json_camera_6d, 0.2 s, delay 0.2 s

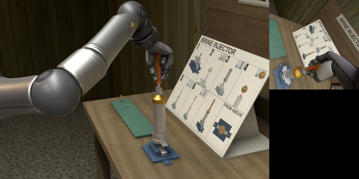R 67 -34 1000, 5 95 30, 76 -23 60, 5, tips 14 28 103, 20 47 105, 5 44 104, -9 36 47. Base. Camera 541, -4 -94 -34
{"arm": {"position": [0.067, -0.034, 1.000], "rotation": [-0.643, -0.201, 0.739, 0.764, -0.233, 0.601], "gripper": 0.005, "thumb": [0.014, 0.028, 0.103], "index": [0.020, 0.047, 0.105], "middle": [0.005, 0.044, 0.104], "ring": [-0.009, 0.036, 0.047]}, "base": [0.000, 0.000, 0.000]}

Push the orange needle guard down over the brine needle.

{"arm": {"position": [0.068, -0.015, 1.005], "rotation": [-0.643, -0.202, 0.739, 0.765, -0.228, 0.603], "gripper": 0.000, "thumb": [0.014, 0.041, 0.100], "index": [0.018, 0.040, 0.102], "middle": [0.005, 0.039, 0.102], "ring": [-0.009, 0.036, 0.047]}, "base": [0.000, 0.000, 0.000]}
